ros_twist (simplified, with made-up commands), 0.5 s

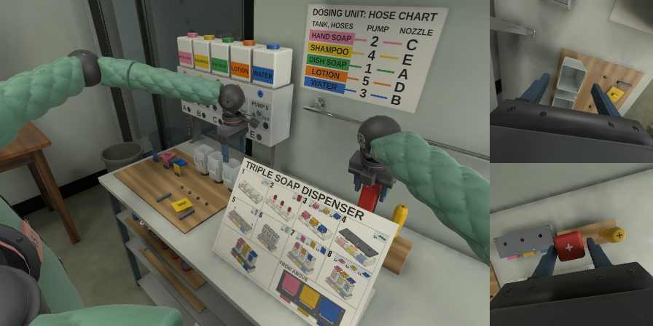R 845 -289 204, 33 1 -94, 1 -100 -1, 57. L 781 174 170, 0 -4 -100, -100 -6 0, 80. Base. Camera 163 -458 669, 62 58 -52, 68 -73 0

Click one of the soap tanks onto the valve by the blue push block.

right_twist: {linear: {x: -0.044, y: -0.015, z: 0.127}, angular: {x: 0.00, y: 0.00, z: 0.00}}
right_gripper: {position: 0.057}
left_twist: {linear: {x: -0.002, y: 0.014, z: -0.006}, angular: {x: 0.05, y: 0.01, z: -0.08}}
left_gripper: {position: 0.080}
cmd_vel: {linear: {x: 0.000, y: 0.000}, angular: {z: 0.000}}
